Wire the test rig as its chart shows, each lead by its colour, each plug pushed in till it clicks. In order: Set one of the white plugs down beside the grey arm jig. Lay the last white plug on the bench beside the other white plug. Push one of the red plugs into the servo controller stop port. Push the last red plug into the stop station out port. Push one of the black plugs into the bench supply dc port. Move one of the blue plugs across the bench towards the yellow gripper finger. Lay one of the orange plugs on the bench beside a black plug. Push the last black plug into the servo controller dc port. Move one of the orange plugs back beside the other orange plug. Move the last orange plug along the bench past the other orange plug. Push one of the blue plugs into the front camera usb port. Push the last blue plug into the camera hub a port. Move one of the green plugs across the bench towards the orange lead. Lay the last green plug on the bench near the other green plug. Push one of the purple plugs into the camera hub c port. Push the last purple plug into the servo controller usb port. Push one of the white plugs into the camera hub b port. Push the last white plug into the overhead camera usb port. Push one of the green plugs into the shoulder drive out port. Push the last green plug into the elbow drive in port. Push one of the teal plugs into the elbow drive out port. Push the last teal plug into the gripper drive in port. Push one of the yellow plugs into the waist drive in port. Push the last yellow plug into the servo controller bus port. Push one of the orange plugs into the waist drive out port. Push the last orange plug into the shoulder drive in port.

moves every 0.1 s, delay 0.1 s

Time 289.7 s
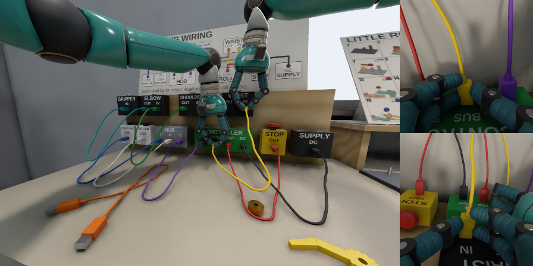C509 R529495350495599510401494508007t500488644i512512645m488513646e587452297 L506526356509599509410504544007t500512644i512488646m488487647e440470308 E500509

hold
R502501505501501501500
Rt500521488i500483492m500481491 L501500504502500499500t500478488i500518492m500520490
R502499503t500509496i500493497m500491496 L501499502t500490496i500508497m500509496
R502492497501501500500t500496500i500503500m500502499 L499492496t500503500i500497500m500498499
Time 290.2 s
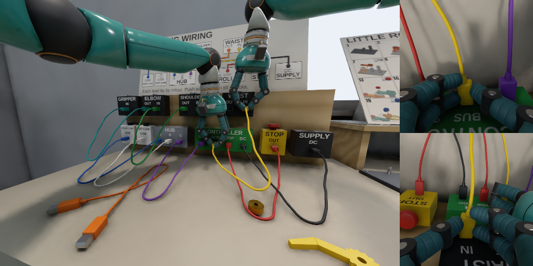C509 R529495351494599510401493509007t500488644i512512645m488513646e587452297 L506526356510599510410504544007t500512644i512488646m488487647e439470308 E500509

R502485491501504500500t500492502i500507501m500505500 L496481489t500507501i500494501m500495500
R503482485501513500500t500491502i500507501m500504500 L495465486500498500500t500508501i500493501m500494500
R504486482500522499500t500494502i500505501 L494454489500497500500t500506501m500495500
R504490482500527500500 L493450493499496500500i500498500m500498500
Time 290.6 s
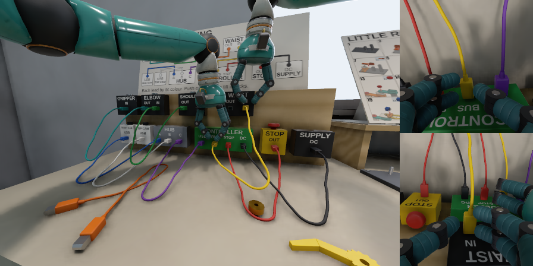C509 R529490347495599512402493518018t500482645i512517646m488517646e589449295 L505517353510599511410504543017t500518645i512484646m488483646e435466307 E500509

R504493482500528500500e507489493 L491451495499494500500e496472497
R503494479499528500500 L485454493500489501500t500499500e491471495
R501496476499528500500t500501500 L478462488500483501500
R499498475500528500500 L471479485499478500500
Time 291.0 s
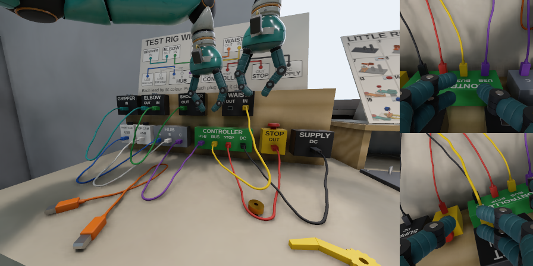C509 R531486338500599512418493556022t500480646i512518647m488519646e592445292 L500495350508599512406504533021t500520645i512482646m488481646e432453306 E500509

R497499474500528500500 L466494483499474499500
R494500473499528500500 L463501483499472500500
R490502471499528500500e497490498 L463501482499471500500
R487504470499529500500 L463501482499471500500
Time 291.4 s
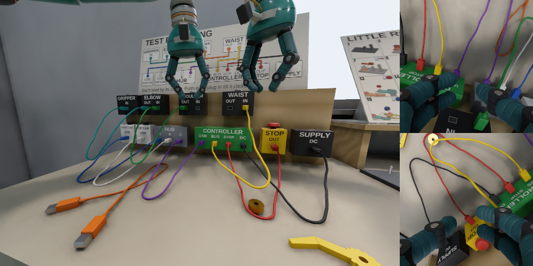C509 R530486326505599511449493585021t500481646i512518647m488519646e593442290 L486490343504599514400505495020t500519645i512482646m488481646e418450303 E500509

R484505470499528500500 L463501482499471500500
R480507470499528500500 L463502482498471500500e469496486
R476507470499528501500 L464500483498472500500
R472509471499529501500 L463501482499471500500
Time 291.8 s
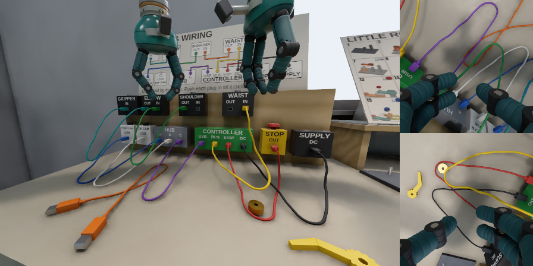C509 R523489313509599507489494599021t500481646i512518647m488519646e589439291 L469491334498599514412505453020t500519645i512482646m488481646e403450297 E500509

R469512473500529500500 L463505482499471500500
R465513475500529500500 L463509483499471499500
R462514477499528501500e464492508 L463512483499471499500
R460515480499528501500e461493507 L463516483499472500500
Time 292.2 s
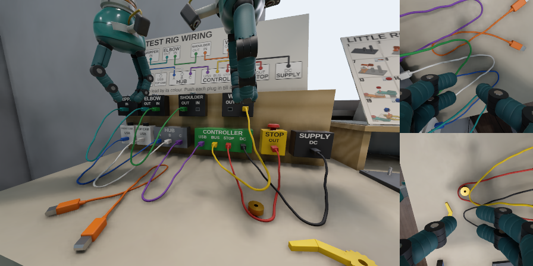C509 R509494301511599502532495595021t500481646i512518647m488519646e577436295 L452493327493599511441505420020t500519645i512482646m488481646e390450290 E500509

R457516483500528501500 L463521482499472500500
R455518488500528501500 L464525483499472499500
R454519492500528501500 L463528483499471499500e474504471
R453521495500528501500 L464531484499472500500e476504471
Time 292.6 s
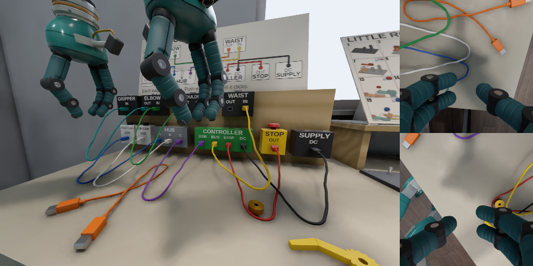C509 R490500293510599496568496573021t500481646i512518647m488519646e558434299 L436501319490599506480504402020t500519645i512482646m488481646e377452279 E500509

R454521498500527501500 L467532485499474500500e478506472
R455522503500526502500 L473527488499479499500e484505477
R458522507500525502500 L481519491500486499500e490502483
R467518508500521501500 L491510495500493500500
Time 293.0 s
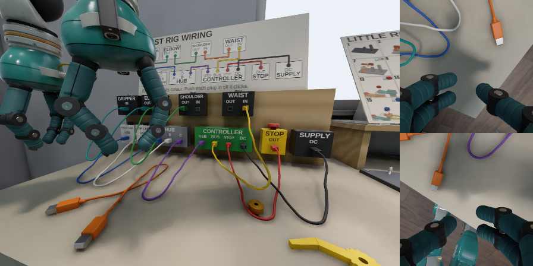C509 R469510292506599492592497539021t500481646i512518647m488519646e539438299 L422514312490599501519503402020t500519645i512482646m488481646e368454267 E500509

R478513507500515501500e480504496
R489506504
R496501501501502501500
R500500500
